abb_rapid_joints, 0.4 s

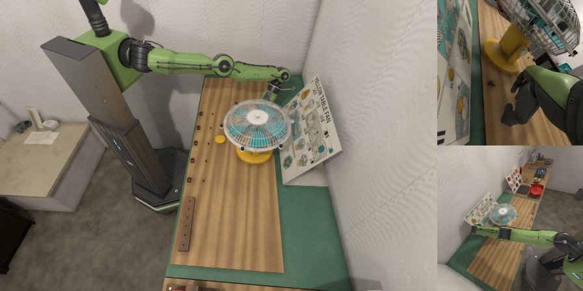R joints 60 54 7 -112 131, 294 -649 45, -3 12 -99, -98 18 5, 17, tips 16 23 106, 17 67 108, 6 44 75, -10 40 66. Torso joints 696. Base. Camera -508 -907 887, 50 35 -79, 50 -87 -7
MoveAbsJ [59.8,54.1,7.2,-111.6,131.2], vmax, fine, tool0;
g_MoveTo 17.0;
Set_thumb [16.4,23.3,106.0];
Set_index [17.3,66.9,107.7];
Set_middle [6.5,43.6,74.7];
Set_ring [-9.9,40.2,66.0];
Set_torso [695.7];
Set_base [0.0,0.0,0.0];

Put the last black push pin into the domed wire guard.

MoveAbsJ [56.9,54.6,9.2,-110.7,134.8], vmax, fine, tool0;
g_MoveTo 9.8;
Set_thumb [17.4,27.7,105.6];
Set_index [17.8,63.3,106.7];
Set_middle [6.5,43.6,73.7];
Set_ring [-9.9,40.3,65.3];
Set_base [-0.1,0.0,0.0];
